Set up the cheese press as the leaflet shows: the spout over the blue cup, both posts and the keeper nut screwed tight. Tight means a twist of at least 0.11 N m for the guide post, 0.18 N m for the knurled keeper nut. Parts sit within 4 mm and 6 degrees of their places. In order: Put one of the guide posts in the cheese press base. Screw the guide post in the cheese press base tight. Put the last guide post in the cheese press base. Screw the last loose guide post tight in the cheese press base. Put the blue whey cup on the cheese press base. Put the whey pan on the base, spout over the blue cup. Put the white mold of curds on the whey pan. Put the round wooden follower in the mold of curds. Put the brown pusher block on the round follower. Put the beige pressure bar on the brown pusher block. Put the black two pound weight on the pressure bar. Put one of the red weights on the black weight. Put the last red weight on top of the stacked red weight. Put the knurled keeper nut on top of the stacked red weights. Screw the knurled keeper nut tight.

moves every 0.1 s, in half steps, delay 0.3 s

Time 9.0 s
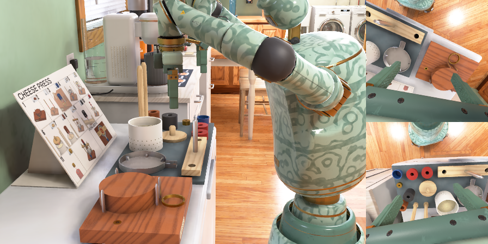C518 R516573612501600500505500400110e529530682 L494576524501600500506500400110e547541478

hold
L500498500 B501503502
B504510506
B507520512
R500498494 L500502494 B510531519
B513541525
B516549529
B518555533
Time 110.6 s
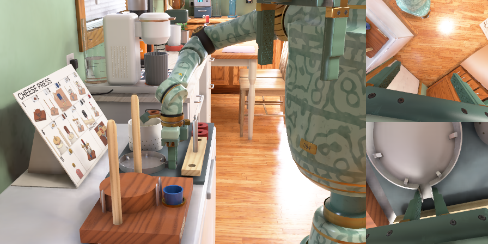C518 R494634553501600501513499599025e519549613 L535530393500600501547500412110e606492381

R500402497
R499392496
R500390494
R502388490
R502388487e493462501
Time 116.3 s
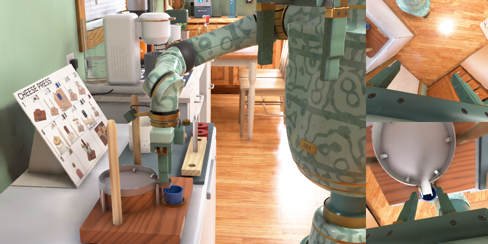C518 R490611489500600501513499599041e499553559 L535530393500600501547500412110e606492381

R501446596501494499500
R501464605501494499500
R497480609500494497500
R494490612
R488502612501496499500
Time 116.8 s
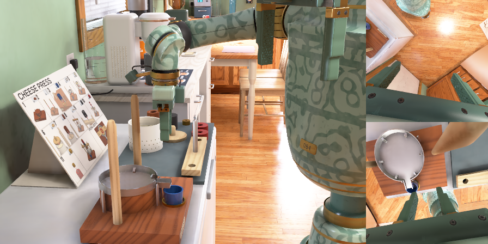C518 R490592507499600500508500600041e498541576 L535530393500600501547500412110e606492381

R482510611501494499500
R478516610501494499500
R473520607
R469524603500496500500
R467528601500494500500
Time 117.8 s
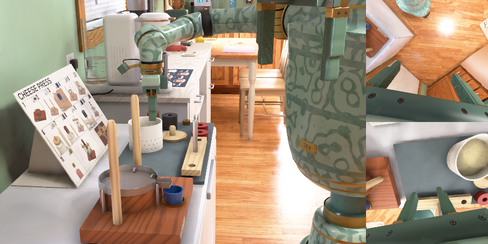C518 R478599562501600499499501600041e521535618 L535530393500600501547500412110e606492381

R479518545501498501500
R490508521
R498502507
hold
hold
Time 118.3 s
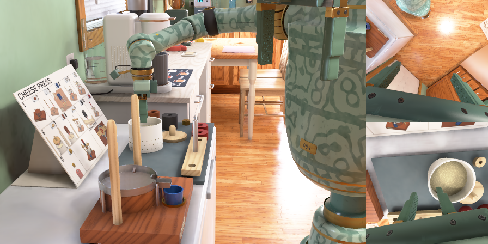C518 R471606580501600500496500600041e526535623 L535530393500600501547500412110e606492381

R501522501500500500481
R503546503
R501554501
R500544500
R500526500
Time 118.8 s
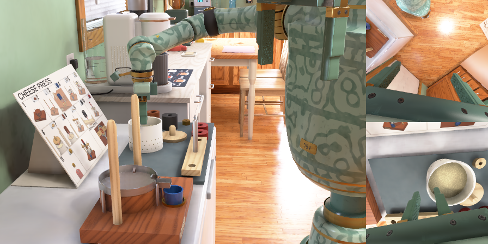C518 R471610581501600500496500600021e526535623 L535530393500600501547500412110e606492381

hold
hold
hold
R500498500500500500478
hold
hold
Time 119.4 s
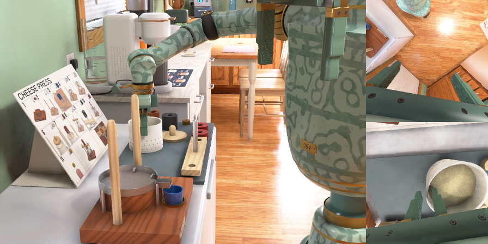C518 R471618581501600500496500600022e525538621 L535530393500600501547500412110e606492381

hold
R500486497500498500500
R499466493
R488444476501496501500
R477428450501496501500
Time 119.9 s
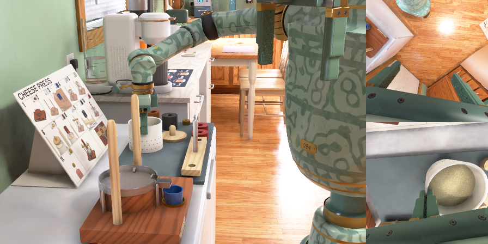C518 R471617581501600500497500600003e525538621 L535530393500600501547500412110e606492381

R465430426501492501500
R456442414501486501500
R455454407501482501500
R454460406500484500500
R454464406501488501500
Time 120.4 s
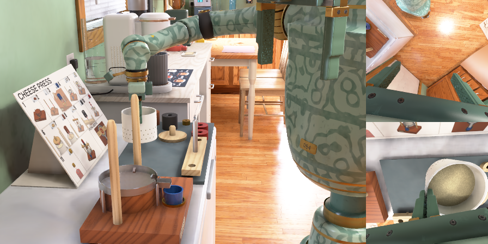C518 R466605571501600500493500600004e520537617 L535530393500600501547500412110e606492381

R455464404501490501500
R455466404501490501500
R456466403501488501500
R461466402503488503500
R465466400503488503500
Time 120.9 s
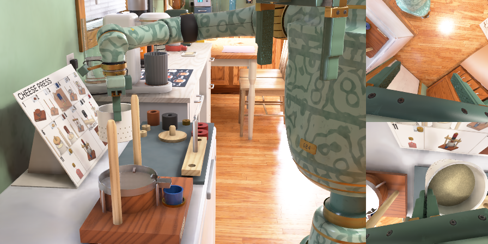C518 R453596547501600500480501598004e505537597 L535530393500600500547500412110e606492381

R473468398500486503500
R483470396500484503500
R499474395501484501500
R516478396503486503500
R540484403503488503500
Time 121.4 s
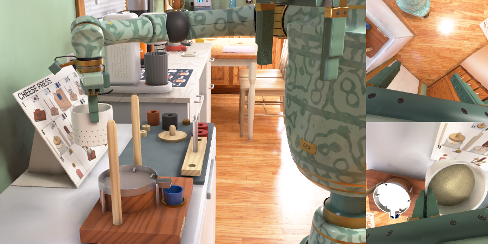C518 R443588520501600500469501595004e496533569 L535530393500600501547500412110e606492381

R564492416501488501500
R582498432501488501500
R593504444501490501500
R594510451501490501500
R590516452500488500500
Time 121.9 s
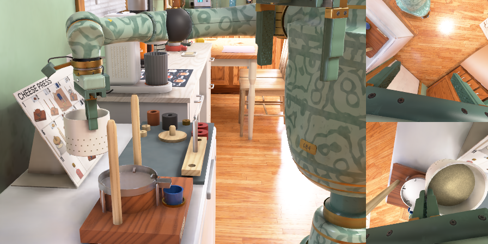C518 R449584494500600500457500590004e496530549 L535530392501600501547500412110e606492381

R573522463500488500500
R547528477
R523522492503496500500
hold
R503496500501500501500
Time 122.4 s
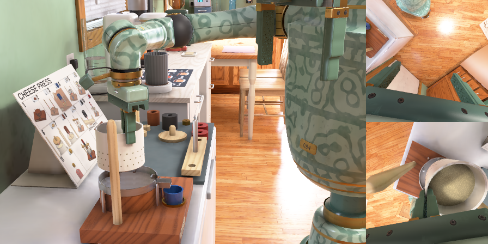C518 R471589481500600499448501585004e496534549 L535530393500600501547500412110e606492381

hold
R501496501503500503500
hold
hold
hold
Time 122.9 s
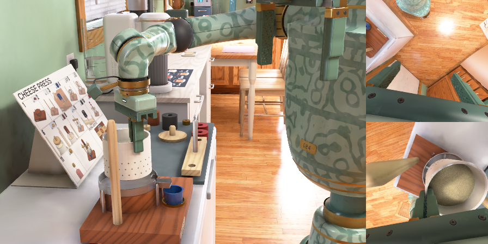C518 R474592479500600499447501585004e497536548 L535530393500600501547500412110e606492381

hold
R503492503
hold
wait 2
R500506503504500501500
R497516506506500503500
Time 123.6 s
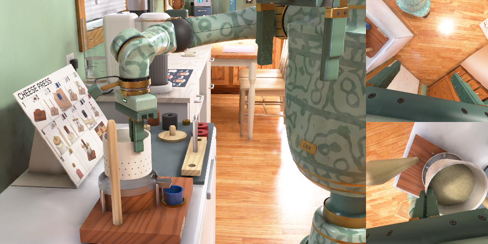C518 R474592479500600500447500585004e497536548 L535530393500600501547500412110e606492381

R497524503
R499524501
R501522501
R501518501
R501510501
R501500501503500500500
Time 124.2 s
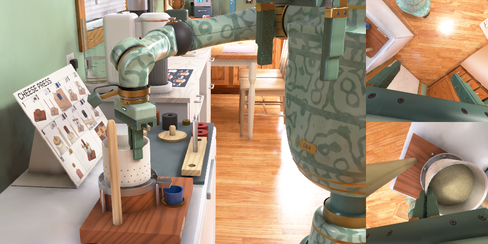C518 R474598480499600502447498585004e497539547 L535530393500600501547500412110e606492381

hold
hold
R501502501500500500540
hold
hold
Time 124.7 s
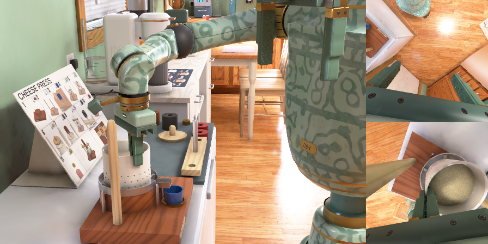C518 R474600480499600502447498585004e497540547 L535530393500600501547500412110e606492381

hold
R501494501
R504474504500502500500
R508452509500504500500
R526440530500506500500
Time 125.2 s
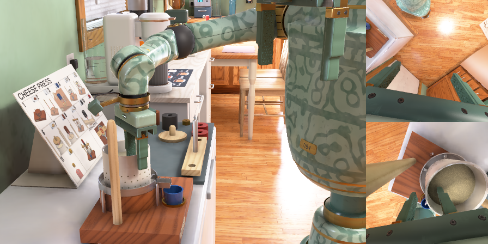C518 R474601480499600502447498585044e497541547 L535530393500600501547500412110e606492381

R544440555500508500500
R558464577500508500500
R564492589501508499500e501510593
R561512597501508499500e510524599
R549520603501506499500
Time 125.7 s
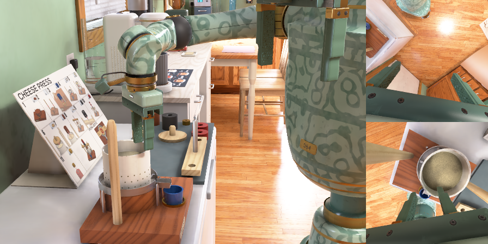C518 R479590486499600501450498587044e496535556 L535530392500600501547500412110e606492381

R538524608501506499500
R526524611500506497500
R518524613500506497500
R514524615501508499500
R508524615501508499500
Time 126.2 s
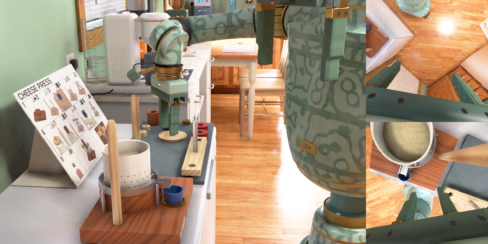C518 R493591511499600501456498590044e499538582 L535530393500600501547500412110e606492381

R505522615501508499500
R502522615501508499500
R499522615501508499500
R495522613500508500500
R495522613501508501500
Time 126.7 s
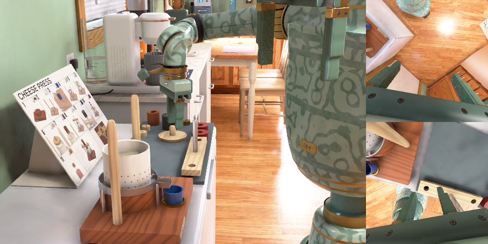C518 R496597540500600501462499592044e513538610 L535530393500600501547500412110e606492381

R495520613501508501500
R494520612501506499500
R494520612500506500500
R494522612500506500500
R494522612500508500500
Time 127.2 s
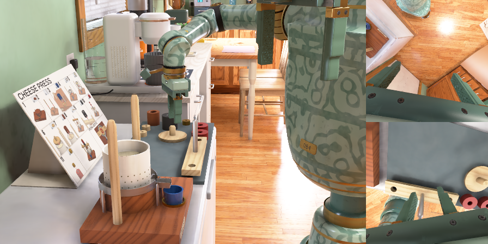C518 R495603570500600501469499595044e534531628 L535530393500600501547500412110e606492381

R494522612500508500500
R492524607500508500500e534492512
R494530595500506500500
R495534566501504501500
R499534540503504500500
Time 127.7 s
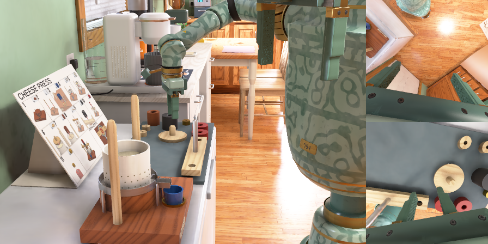C518 R493609600501600500475500597044e548523635 L535530393500600501547500412110e606492381

R498520516
hold
hold
hold
hold
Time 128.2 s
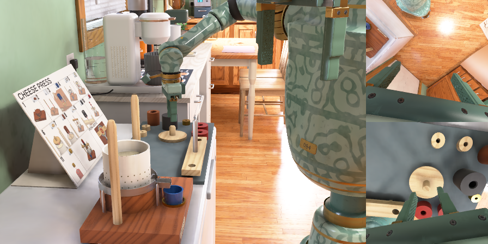C518 R492617615501600501479500598044e550524636 L535530393500600501547500412110e606492381

hold
R500500497
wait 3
R501516499499500501500
R503532500
R503546500
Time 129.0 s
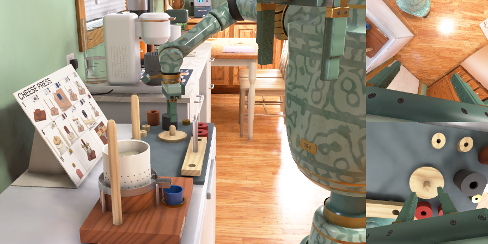C518 R492617615501600501479499598044e550524635 L535530393500600501547500412110e606492381

R500552500
R501546499
R501532499
R501514501499500501500
hold
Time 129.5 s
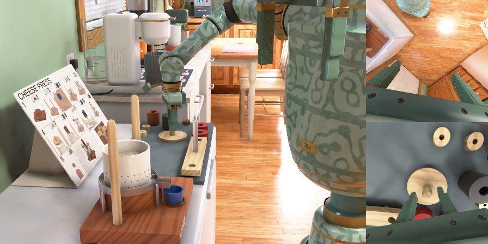C518 R493626615500600500479500598044e546527634 L535530393500600501547500412110e606492381

R500500500
hold
R500500500500500500460
R500498500500500500460
R501498501500500500470
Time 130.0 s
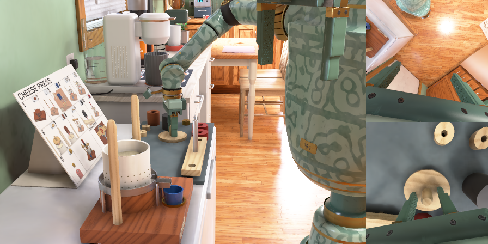C518 R493630615500600500479500598044e544528633 L535530393500600501547500412110e606492381

hold
R501494499
R497474494
R492452486500498500500
R484436463
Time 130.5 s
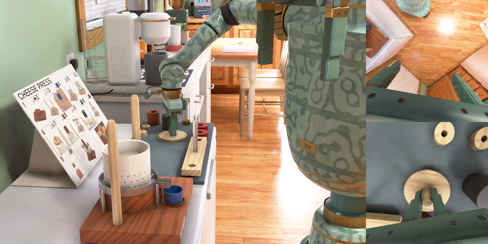C518 R493630615500600500479500598021e544528633 L535530393500600501547500412110e606492381

R471432439500496500500
R462438420500494500500
R456446409500490500500
R455454404500490500500
R454458403500492500500
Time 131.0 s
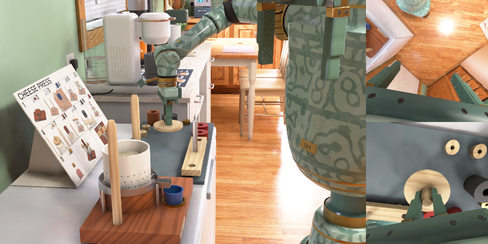C518 R488617606500600500477500597021e545526634 L536530393500600501547500412110e606492381

R454460403500494500500
R454460403500494500500
R454460403500494500500
R454460403500494500500e430510439
R456460403500494500500e430500434
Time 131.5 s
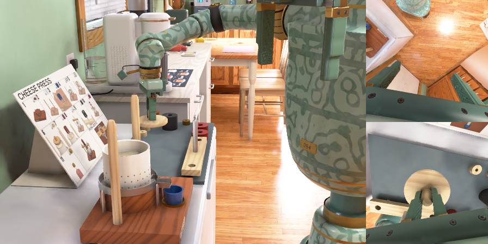C518 R475605580500600500469500595021e531532627 L535530393500600501547500412110e606492381

R456460403500494500500e436496431
R456460403499494501500e438500421
R456458400499494501500
R461460402500492503500
R462460400501492501500
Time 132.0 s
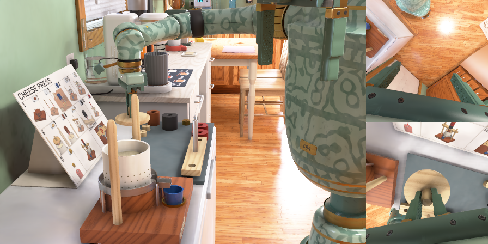C518 R463595555500600500464500593021e513534610 L535530393500600501547500412110e606492381

R465460400500492500500
R468460398499490501500
R473460398499490501500
R482458395500492503500
R498460397500494503500
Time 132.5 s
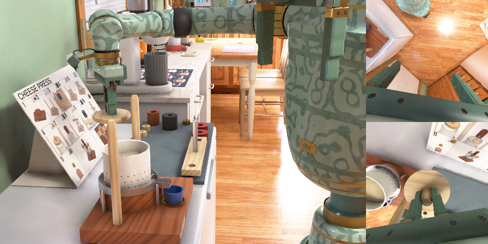C518 R452585528500600501458500591021e499531586 L535530393500600501547500412110e606492381

R517464400
R550476413500494500500
R575496431500492500500
R577528450500492500500
R563554464499494499500
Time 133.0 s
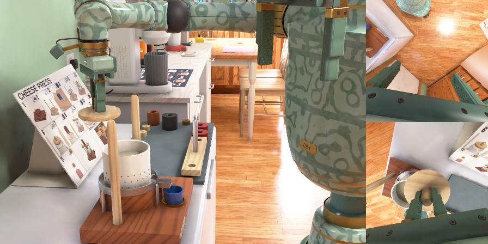C518 R451575501499600501453499588021e495525560 L535530392500600501547500412110e606492381

R537562481499494499500
R516550493
R506528500
hold
hold
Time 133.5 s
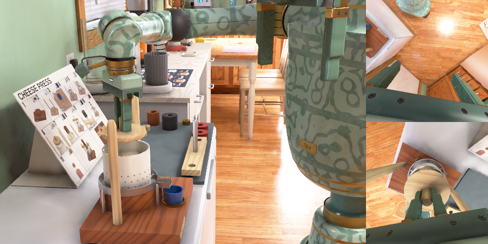C518 R466585491499600501447499585021e495530557 L535530393500600501547500412110e606492381

hold
R500508500
R500520500
R500526500
R499526501
R501528501
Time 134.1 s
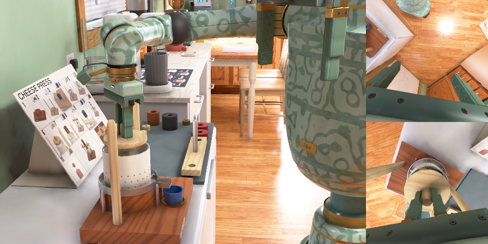C518 R467588491499600500447499585021e495533557 L535530393500600501547500412110e606492381

R501528501
R500524500
R500522500
R501512501
R501504501
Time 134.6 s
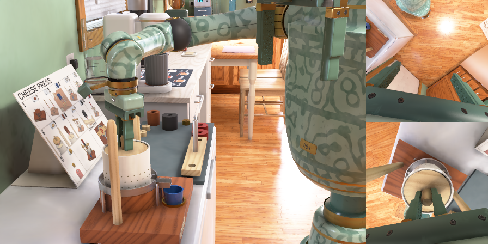C518 R467595491499600500447499585021e496537557 L535530393500600501547500412110e606492381

hold
hold
R500500500501500499537
hold
hold
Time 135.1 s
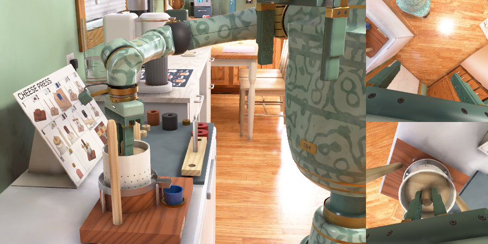C518 R466599491499600500447499585021e496539557 L535530393500600501547500412110e606492381

hold
R500486503
R498464507500504500500
R494448525500506500500
R485442553500508500500e496474548
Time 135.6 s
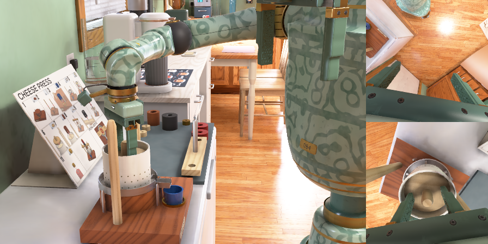C518 R466599491500600501447499585058e496539556 L535530393500600501547500412110e606492381

R476448579500512500500
R471464594500518500500
R469478603500520500500
R468492606500520500500
R467498604500520500500
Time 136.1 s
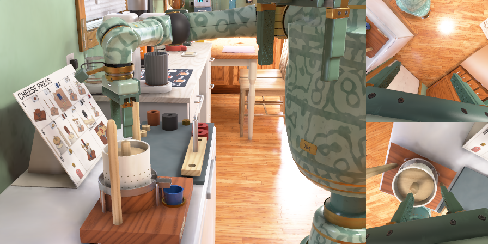C518 R463587501500600501452499588058e495533565 L535530393500600501547500412110e606492381

R467502604501518499500
R468504606501516499500
R474508606500514500500
R481510607500514500500
R485512609500514500500
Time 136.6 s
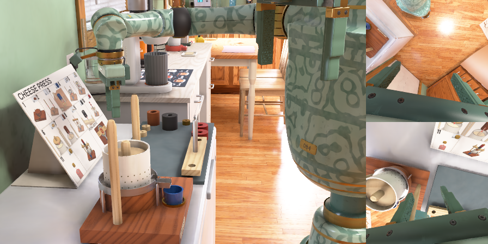C518 R455585528500600500469499595058e499531585 L535530393500600501547500412110e606492381

R492516607500514500500
R497518606500514500500
R502520606501514499500
R507522608503516500500
R511524606501516501500
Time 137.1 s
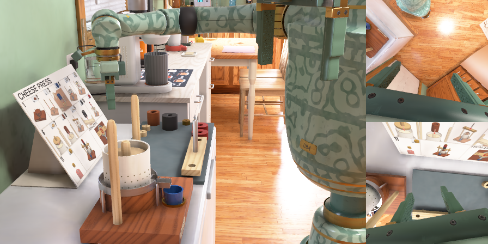C518 R450588556500600500481500598058e506532601 L535530393500600501547500412110e606492381

R515526605500516500500
R518526605500514500500
R519526604500514500500
R524528602500514500500
R527530602500516500500
